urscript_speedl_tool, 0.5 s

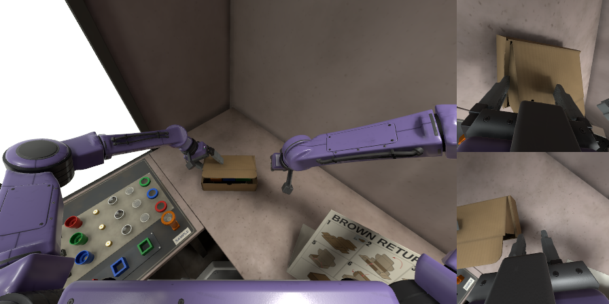R 189 538 350, 2 92 39, 100 -1 -2, 34. L -74 624 422, 55 84 0, 83 -55 -1, 92. Base. Head 0 52. Camera 736, 0 79 62, 100 0 0

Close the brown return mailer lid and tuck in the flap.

speedl(in_tool([-0.005, -0.075, -0.072, 0.00, -0.73, -0.01]), a=5) # right
rq_move(128) # right
speedl(in_tool([0.000, 0.000, 0.000, 0.00, 0.00, 0.00]), a=5) # left
rq_move(0) # left
set_base([0.000, 0.000, 0.000])
set_head([0.00, 0.00])
